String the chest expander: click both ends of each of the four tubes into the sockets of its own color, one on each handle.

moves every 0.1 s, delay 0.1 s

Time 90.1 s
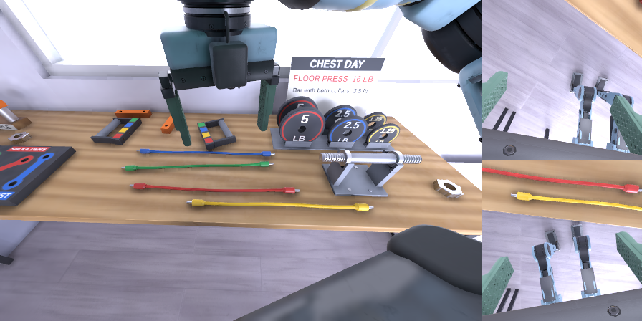C546 R495541298500600499595500531110e569505305 L397539270500600500595500531110e379493196 E482546

hold
B500501500
B501503498
B502506496
B504510495
B505513494
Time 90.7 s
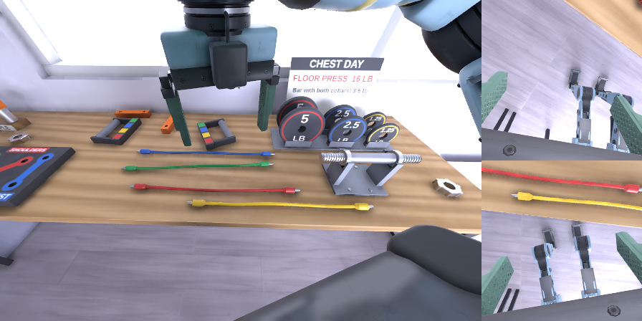C546 R495541298500600499595500531110e569505305 L397539270500600500595500531110e379493196 E482546

B506516492
B507519490
B508522489
B508524488
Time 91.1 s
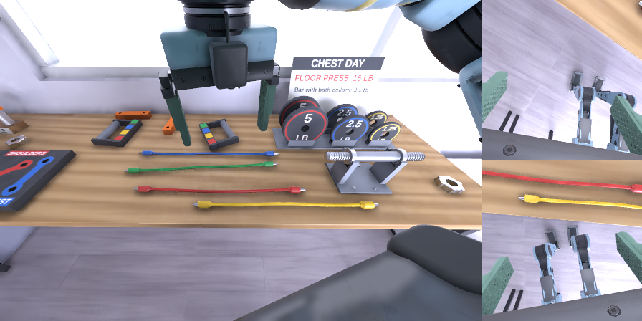C546 R495541298500600499595500531110e569505305 L396539270500600500595500531110e379493196 E482546

B509527486
B510529485
B512531484
B512533484
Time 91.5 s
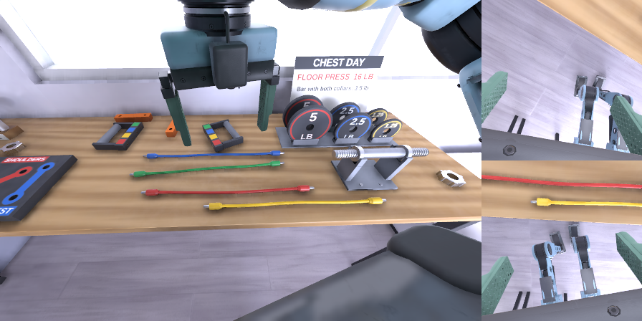C546 R495541298500600499595500531110e569505305 L397539270500600500595500531110e379493196 E482546

B513534483
B513536481
B514537481
B514538481
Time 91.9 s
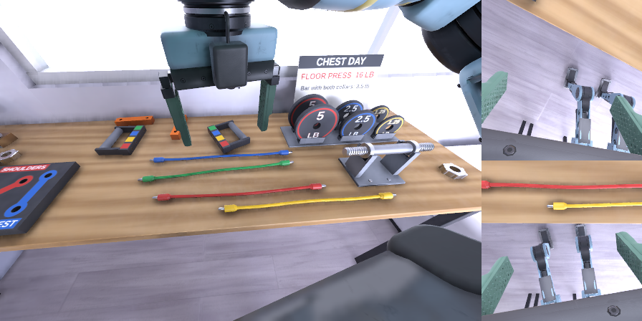C546 R495541298500600499595500531110e569505305 L397539270500600500595500531110e379493196 E482546

B514538480
B514539480
B514539480
B514538480
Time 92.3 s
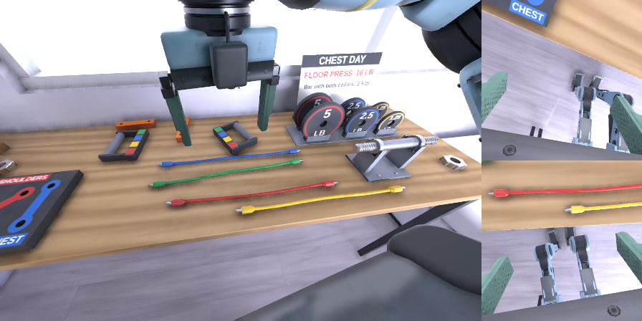C546 R495541298500600499595500531110e569505305 L397539270500600500595500531110e379493196 E482546

B514538480
B514537481
B514536482
B513535482
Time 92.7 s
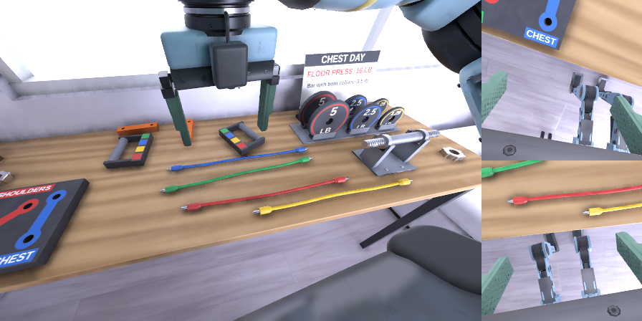C546 R495541298500600499595500531110e569505305 L397539270500600500595500531110e379493196 E482546

B512534483
B511532484
B511529485
B510527486
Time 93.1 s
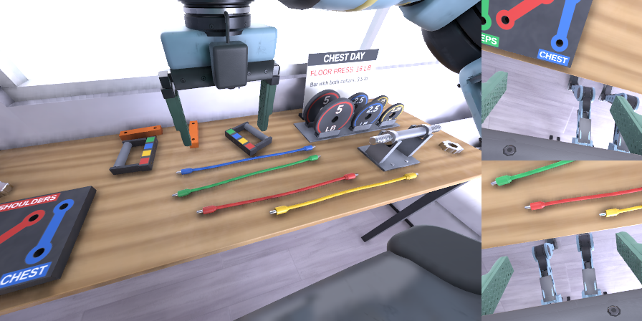C546 R495541298500600499595500531110e569505305 L397539270500600500595500531110e379493196 E482546

B509525487
B508523488
B507520490
B506517491
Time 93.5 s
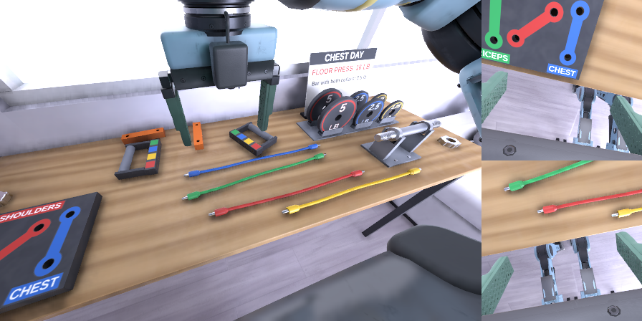C546 R495541298500600499595500531110e569505305 L397539270500600500595500531110e379493196 E482546

B505514493
B504511494
B503508496
B502505498
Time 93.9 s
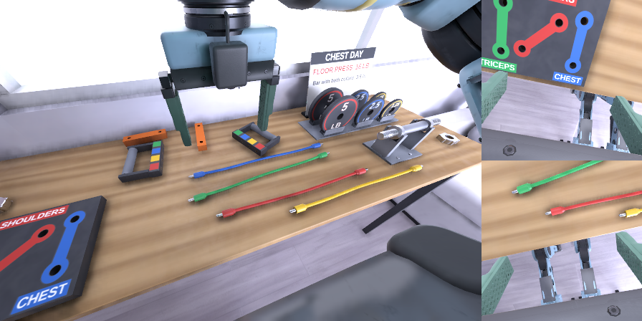C546 R495541298500600499595500531110e569505305 L397539270500600500595500531110e379493196 E482546

hold
hold
hold
hold
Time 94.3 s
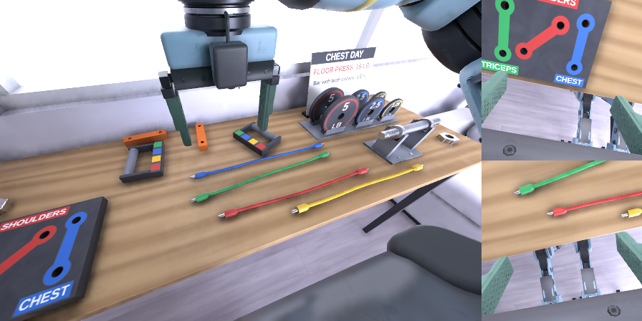C546 R495541298500600499595500531110e569505305 L397539270500600500595500531110e379493196 E482546

hold
hold
hold
L498499499501499500500
L497497497501498499500
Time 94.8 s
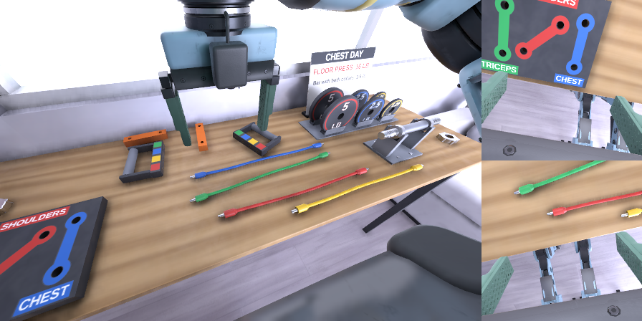C546 R495541298500600499595500531110e569505305 L396539270500600500595500531110e379493196 E482546

L495496496501497499500
L494496495502497499500
L493495494503496499500e499501488
L492494493503495499500e500501486
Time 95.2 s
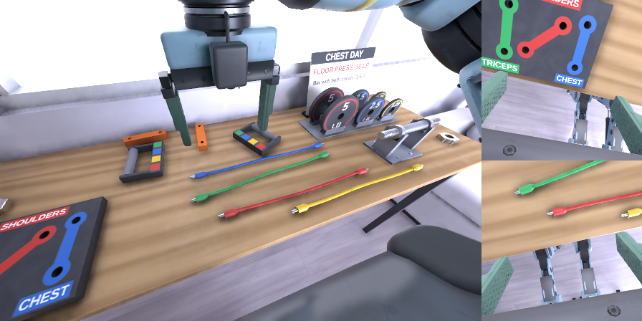C546 R495541298500600499595500531110e569505305 L394537268502600503594497535110e378495193 E482546

L491493492504495498500e498503485
L489494491504494497500e497506483
L489494489504493497500e497507482
L489493488505493497500e496509481
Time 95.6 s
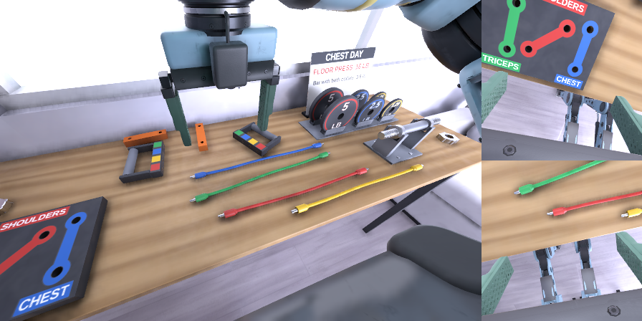C546 R495541298500600499595500531110e569505305 L390534264505599509590492543110e377496186 E482546

L489493488505493496500e496510480
L489494488505493495500e496512480
L489495488506493495500e495514480
L490495488506493494500e495516480
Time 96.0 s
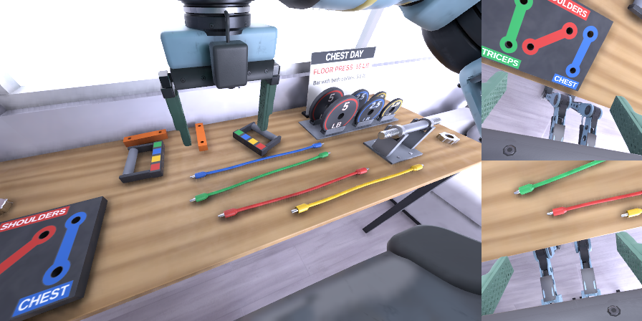C546 R495541298500600499595500531110e569505305 L385531259510598518584482551110e376500177 E482546

L491496488506493493500e495518481
L492497489506493493500e494521482
L493498490507494493500e494522484
L494499492507495492500e494523486
